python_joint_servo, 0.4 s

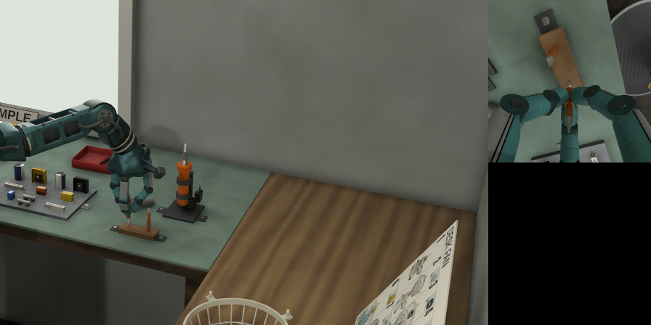R joints 21 -5 102 -11 -59 -163, 390 -138 66, 0 0 -100, -81 58 0, 5, tips 0 -11 152, 9 5 152, -10 6 152. Torso joints 755. Camera -892 -1161 976, 78 45 -43, 53 -85 8
arm.servo_j([0.363, -0.084, 1.788, -0.196, -1.030, -2.840])
arm.gripper.move(0.005)
arm.move_thumb(0.000, -0.011, 0.152)
arm.move_index(0.009, 0.005, 0.152)
arm.move_middle(-0.010, 0.006, 0.152)
torso.move(0.755)

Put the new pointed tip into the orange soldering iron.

arm.servo_j([0.362, -0.003, 2.122, -0.169, -1.441, -2.919])
arm.gripper.move(0.000)
arm.move_thumb(0.000, 0.001, 0.146)
arm.move_index(-0.006, -0.004, 0.143)
arm.move_middle(0.005, -0.003, 0.143)
